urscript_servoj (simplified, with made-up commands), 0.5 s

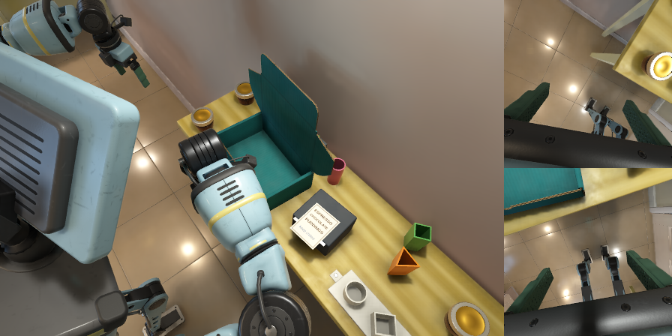R joints 131 14 -83 100 -76 98 -93, 432 -3 151, 0 0 -100, 0 -100 0, 110. L joints 37 112 -2 102 113 -85 32, 411 527 179, 12 -3 -99, 35 -93 7, 110. Torso joints 385. Base. Camera 357 -354 814, 24 50 -83, 85 -52 -7
right: servoj([2.2829, 0.2462, -1.4428, 1.7431, -1.3328, 1.7091, -1.6146])
right: rq_move(0)
left: servoj([0.6468, 1.9529, -0.0334, 1.7833, 1.9698, -1.4852, 0.5500])
left: rq_move(0)
set_torso([0.385])
set_base([0.000, 0.000, 0.0000])

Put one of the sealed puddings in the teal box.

right: servoj([2.2815, 0.2463, -1.4439, 1.7431, -1.3338, 1.7083, -1.6149])
left: servoj([0.9909, 1.7980, -0.3491, 1.8262, 1.8804, -1.5088, 0.5895])
set_torso([0.386])
